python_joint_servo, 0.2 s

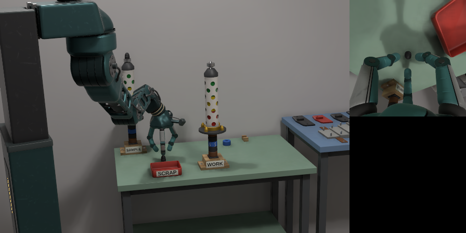R joints -57 49 47 -30 -69 -128, 443 472 49, 0 0 -100, -98 -17 0, 40, tips 0 -29 152, 24 14 152, -25 14 152. Torso joints 572. Base. Camera -251 -1392 721, 36 90 -26, 92 -38 -4
arm.servo_j([-1.003, 0.850, 0.827, -0.532, -1.207, -2.240])
arm.gripper.move(0.040)
arm.move_thumb(0.000, -0.029, 0.152)
arm.move_index(0.024, 0.014, 0.152)
arm.move_middle(-0.025, 0.014, 0.152)
torso.move(0.572)
base.move(0.000, 0.000, 0.000)

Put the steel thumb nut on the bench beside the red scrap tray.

arm.servo_j([-0.998, 0.874, 0.983, -0.528, -1.386, -2.291])
arm.gripper.move(0.041)
arm.move_index(0.025, 0.015, 0.152)
arm.move_middle(-0.026, 0.015, 0.152)
